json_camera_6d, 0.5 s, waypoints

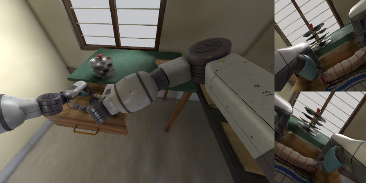R -158 24 635, 3 25 97, 12 -96 25, 0, tips 20 47 154, 29 63 155, 6 60 154. L -337 5 659, 11 26 96, -12 96 -24, 0, tips 17 -48 154, 28 -61 154, 6 -63 154. Base. Head 7 46. Camera 1237, 0 -70 -72
{"right": {"position": [-0.158, 0.024, 0.635], "rotation": [-0.992, -0.106, 0.062, 0.118, -0.962, 0.247], "gripper": 0.000, "thumb": [0.020, 0.047, 0.154], "index": [0.029, 0.063, 0.155], "middle": [0.006, 0.060, 0.154]}, "left": {"position": [-0.337, 0.005, 0.659], "rotation": [0.986, 0.088, -0.139, -0.120, 0.962, -0.244], "gripper": 0.000, "thumb": [0.017, -0.048, 0.154], "index": [0.028, -0.061, 0.154], "middle": [0.006, -0.063, 0.154]}, "base": [0.000, 0.000, 0.000], "head": [0.119, 0.800]}

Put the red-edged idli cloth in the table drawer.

{"right": {"position": [-0.163, 0.067, 0.629], "rotation": [-0.992, -0.111, 0.060, 0.124, -0.937, 0.327], "gripper": 0.000, "thumb": [0.024, 0.070, 0.145], "index": [0.029, 0.046, 0.148], "middle": [0.006, 0.054, 0.150]}, "left": {"position": [-0.340, 0.048, 0.652], "rotation": [0.986, 0.086, -0.142, -0.129, 0.938, -0.322], "gripper": 0.000, "thumb": [0.024, -0.072, 0.145], "index": [0.028, -0.046, 0.148], "middle": [0.006, -0.056, 0.151]}, "base": [0.000, 0.000, 0.000], "head": [0.118, 0.800]}
